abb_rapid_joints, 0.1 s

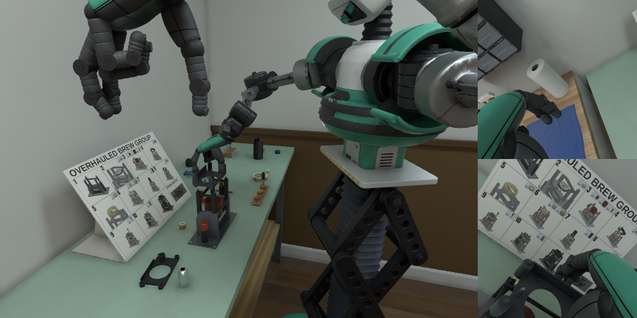R joints 73 46 -92 124 33 -92 102, 425 -123 194, 3 0 -100, 93 -38 3, 57, tips 15 11 125, 23 84 126, 6 84 125, -10 43 56, -22 42 51. L joints 83 78 -47 95 88 -89 6, 459 417 504, 0 -1 -100, -98 18 0, 80, tips 15 1 124, 24 -94 126, 7 -95 126, -10 -40 66, -22 -39 59. Torso joints 412. Base. Camera 397 722 551, -8 -94 -35, -100 9 -2
T_ROB_R: MoveAbsJ [72.6,46.4,-92.4,123.8,33.3,-91.6,102.5], vmax, fine, tool0;
T_ROB_R: g_MoveTo 57.5;
T_ROB_R: Set_thumb [14.8,11.2,124.6];
T_ROB_R: Set_index [23.0,83.7,125.5];
T_ROB_R: Set_middle [6.4,83.6,125.1];
T_ROB_R: Set_ring [-10.5,43.3,55.8];
T_ROB_R: Set_little [-21.9,42.0,51.0];
T_ROB_L: MoveAbsJ [82.7,77.8,-46.6,95.4,87.7,-89.1,6.2], vmax, fine, tool0;
T_ROB_L: g_MoveTo 80.5;
T_ROB_L: Set_thumb [14.9,1.0,124.4];
T_ROB_L: Set_index [24.2,-94.5,125.6];
T_ROB_L: Set_middle [6.6,-94.6,125.8];
T_ROB_L: Set_ring [-9.8,-40.5,65.7];
T_ROB_L: Set_little [-21.6,-39.4,59.1];
Set_torso [412.2];
Set_base [0.0,0.0,0.0];

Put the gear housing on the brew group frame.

T_ROB_R: MoveAbsJ [72.3,45.7,-92.5,123.4,32.8,-91.8,102.9], vmax, fine, tool0;
T_ROB_R: g_MoveTo 42.5;
T_ROB_R: Set_thumb [16.7,32.4,121.7];
T_ROB_R: Set_index [22.1,74.6,125.1];
T_ROB_R: Set_middle [5.7,74.1,124.3];
T_ROB_R: Set_ring [-10.7,43.6,55.4];
T_ROB_R: Set_little [-21.5,41.9,51.0];
T_ROB_L: MoveAbsJ [82.7,77.8,-46.6,95.5,87.7,-89.1,6.2], vmax, fine, tool0;
T_ROB_L: g_MoveTo 80.6;
T_ROB_L: Set_thumb [15.0,1.2,124.3];
T_ROB_L: Set_index [24.1,-94.6,125.6];
T_ROB_L: Set_middle [6.6,-94.8,125.8];
T_ROB_L: Set_ring [-9.9,-40.8,65.6];
T_ROB_L: Set_little [-21.5,-39.4,59.1];
Set_base [-0.1,0.1,0.0];
